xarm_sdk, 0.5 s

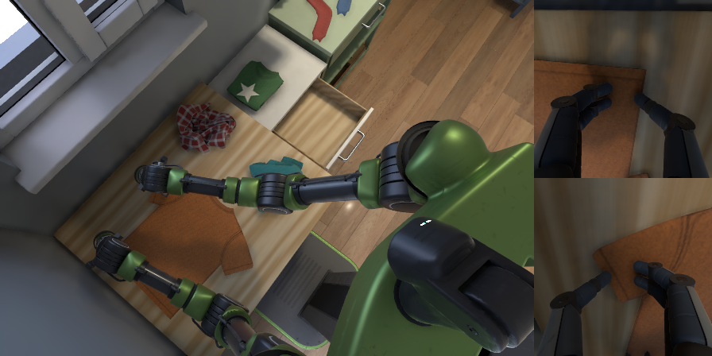R 668 80 782, 0 0 -100, -99 -15 0, 30, tips 0 -24 145, 12 23 146, -12 23 146. L 615 322 783, -1 12 -99, 100 -8 -2, 30, tips 0 24 145, 12 -23 147, -12 -23 147. Base. Camera 210 106 1918, 15 -24 -96, -79 -61 3
right.set_servo_cartesian([667.7, 79.9, 782.4, -180.0, -0.1, -81.3])
right.set_gripper_position(200)
right.move_thumb(0.0, -24.1, 145.1)
right.move_index(11.5, 22.7, 146.4)
right.move_middle(-11.5, 22.6, 146.4)
left.set_servo_cartesian([615.2, 321.8, 782.6, -178.9, -6.9, 85.0])
left.set_gripper_position(201)
left.move_thumb(0.0, 24.1, 145.4)
left.move_index(11.5, -22.8, 146.6)
left.move_middle(-11.5, -22.8, 146.6)
base.move(0.0, 0.0, 0.0)

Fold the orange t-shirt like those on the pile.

right.set_servo_cartesian([667.8, 79.2, 776.3, -180.0, -0.1, -81.2])
right.set_gripper_position(201)
right.move_thumb(0.0, -24.3, 145.2)
right.move_index(11.5, 22.4, 146.4)
right.move_middle(-11.5, 22.4, 146.4)
left.set_servo_cartesian([615.0, 322.7, 776.3, -178.9, -6.9, 85.0])
left.set_gripper_position(204)
left.move_thumb(0.0, 24.4, 145.5)
left.move_index(11.5, -22.7, 146.6)
left.move_middle(-11.5, -22.7, 146.6)
base.move(-0.1, 0.0, 0.0)
